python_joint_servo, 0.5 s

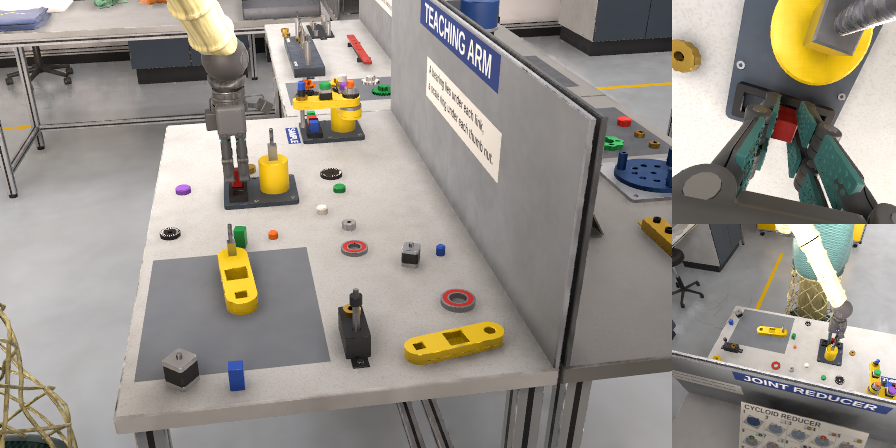R joints 127 -10 40 98 -42 -40 66, 647 190 56, 1 0 -100, 3 -100 0, 19. Torso joints 659. Base. Camera 699 -1199 652, 9 88 -47, 99 -12 -2
arm.servo_j([2.209, -0.182, 0.690, 1.713, -0.735, -0.701, 1.149])
arm.gripper.move(0.019)
torso.move(0.659)
base.move(0.000, 0.000, 0.000)

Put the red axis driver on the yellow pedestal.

arm.servo_j([2.196, -0.195, 0.676, 1.711, -0.739, -0.680, 1.153])
arm.gripper.move(0.012)
